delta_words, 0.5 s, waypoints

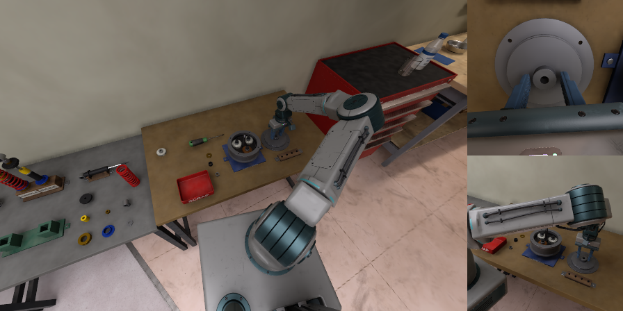R 234 760 657, -1 100 0, -88 -1 -47, 44. Base. Head -12 55. Camera 797, 0 82 57, 100 0 0

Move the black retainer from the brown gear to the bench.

R left 39 up 96 near 29 cw 1 B500500500 E500500
